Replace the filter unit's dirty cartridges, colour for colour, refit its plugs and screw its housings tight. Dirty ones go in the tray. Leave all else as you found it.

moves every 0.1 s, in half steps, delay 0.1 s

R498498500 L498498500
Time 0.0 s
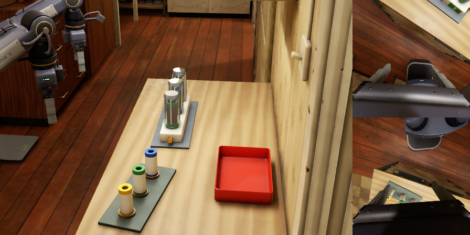C528 R418649534500600500469500595110e361624492 L416658642500600500531500405110e347632627

R498500500 L498500500
hold
R498500498e497490496 Le494488501
Re495484495 Le490480502
Re495480495 Le489476504
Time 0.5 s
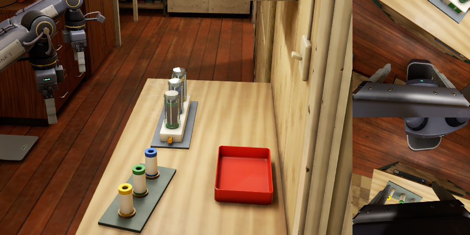C528 R418650534500600500469500595110e361623492 L416658643500600500531500405110e346631627

Re495480495 Le489474504
Re493474493 Le488470502
R498500500e493472493 L498500498e486466503
Re493468493 Le487464505
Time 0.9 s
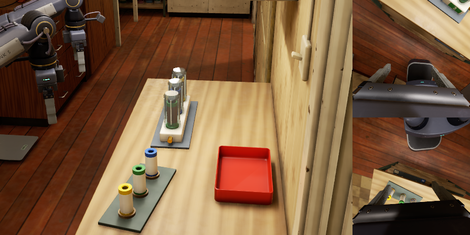C528 R418650534500600500469500595110e359618491 L416658643500600500531500405110e344625628

Re493466493 Le489462504
Re492462491 Le489458504
Re493460493 Le489456504
Re493458493 Le491454504
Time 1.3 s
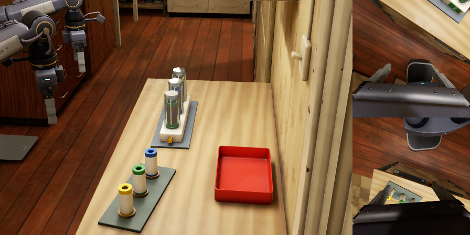C528 R418650534500600500469500595110e357611489 L416658642500600500531500405110e341617629

Re495458495 Le493456503
Re495458495 Le495456505
Re495458497 Le495458505
Re497458496 Le497458505
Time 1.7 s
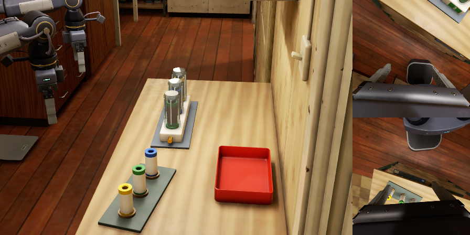C528 R418650534500600500469500595110e356602488 L416658642500600500531500405110e339607630

Re497458496 Le498458502
Re500458498 Le500460502
Re500458500 Le501460504
Re502458500 Le503460504
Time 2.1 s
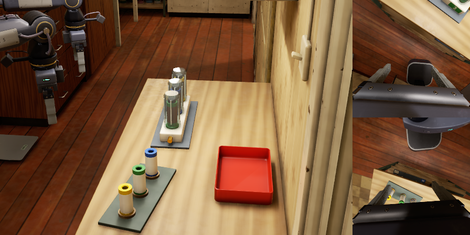C528 R418650534500600500469500595110e355593487 L416658642500600500531500405110e339598631

Re502458500 Le503460504
Re504458501 Le505460503
Re504458501 Le505460503
Re505458503 L498498500e507460503
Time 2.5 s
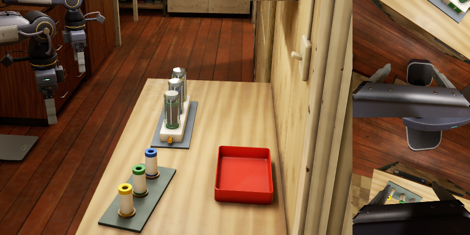C528 R418650534500600500469500595110e356584487 L416658642500600500531500405110e339590631

Re505462503 Le507466503
Re504472501 Le506474501
R498496498e504476501 Le504478501
Re504480501 L498496498e504482501
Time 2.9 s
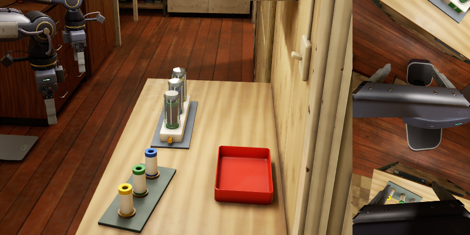C528 R418650534500600500469500595110e357576488 L416658643500600500531500405110e340582632

Re504484501 Le504486501
hold
Re502492502 Le502492502
hold
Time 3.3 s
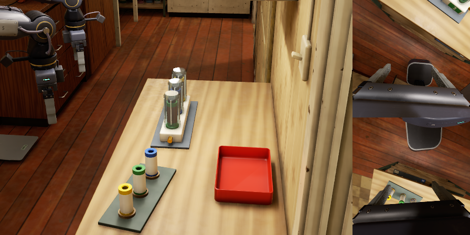C528 R418650534500600500469500595110e357573488 L416658642500600500531500405110e341579632

hold
hold
hold
hold
B502502498
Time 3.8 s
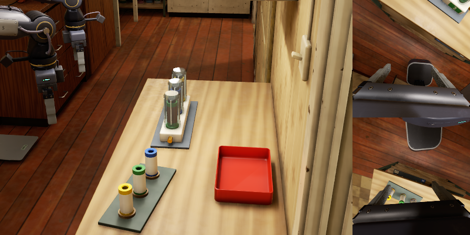C528 R418650534500600500469500595110e358572488 L416658642500600500531500405110e341579632

B507508495
B513515490
B519521486
B525527481
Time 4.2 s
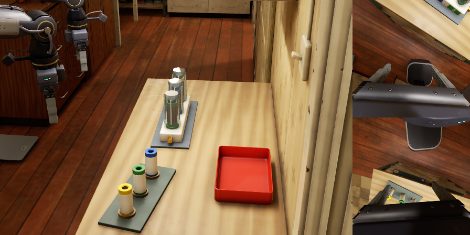C528 R419650536500600500470500595110e358572491 L419658644500600500530500405110e344579635

B530532477
B535537474
B539542470
B543546467
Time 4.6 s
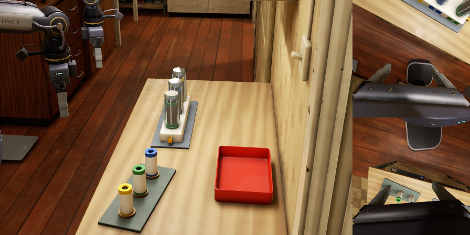C528 R425650545500600500476500597110e362572504 L432658653500600500524500403110e357579649

B546548465
B548550465
B549551464
B549552463
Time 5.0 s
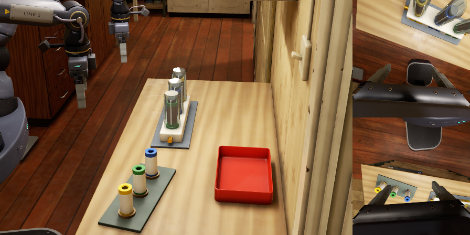C528 R437650559500600500486500599110e369572524 L455658665500600500514500401110e379579669

B548551463
B547550464
B546548466
B544547467
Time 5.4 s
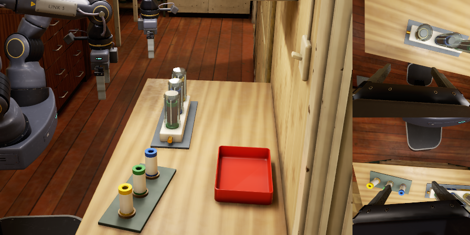C528 R450650572500600500497500600110e379572544 L479658676500600500503500400110e404579687

B540543470
B537539473
B533534475
B526528480
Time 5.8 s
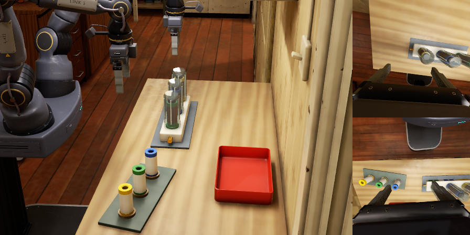C528 R462649582500600500507500600110e389572561 L501658683500600500494500400110e427579701

B520523484
B515517489
B510510492
hold
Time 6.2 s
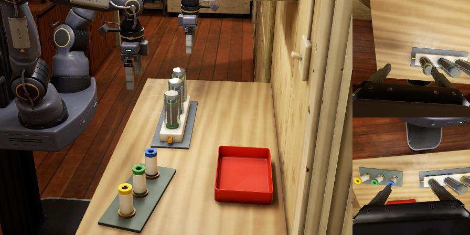C528 R469649587500600500512500599110e395572570 L513658686500600500488500401110e440579708

hold
hold
hold
hold
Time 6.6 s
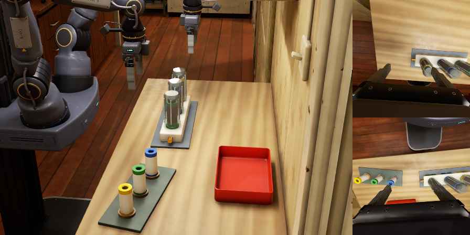C528 R470649586500600500512500599110e396572570 L514658685500600500488500401110e442579708

hold
hold
R498500500500502500462 L496498499500500500460
R501502504500510500500 L487500496500502500460
R506504509500522500500 L473504489500504500460
